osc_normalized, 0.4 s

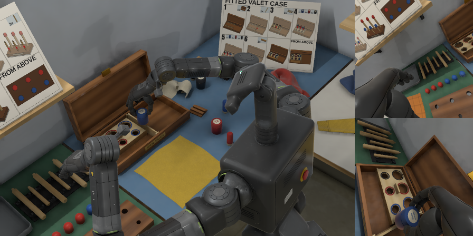R 600 -96 122, -1 0 -100, 84 54 -1, 36, tips 15 20 124, 24 71 126, 6 71 126, -10 43 56, -22 42 51. L 381 388 357, 0 0 -100, -100 0 0, 96, tips 15 12 123, 21 -106 124, 4 -106 125, -13 -107 122, -28 -104 102. Base. Camera -424 986 1496, 45 -57 -69, -81 -58 -5

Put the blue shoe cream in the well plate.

[0.363, 0.128, -0.083, -0.008, 0.004, -0.032, 0.55, 0.000, 0.000, 0.000, 0.000, 0.000, 0.000, 0.000, 0.000, 0.000, 0.000, 0.000, 0.000, 0.000, 0.000, 0.000, -0.001, 0.002, 0.000, 0.000, 0.000, 0.000, -1.00, 0.000, 0.000, 0.000, 0.000, 0.000, 0.000, 0.000, 0.000, 0.000, 0.000, 0.000, 0.000, 0.000, 0.000, 0.000, 0.000, 0.000, 0.000]
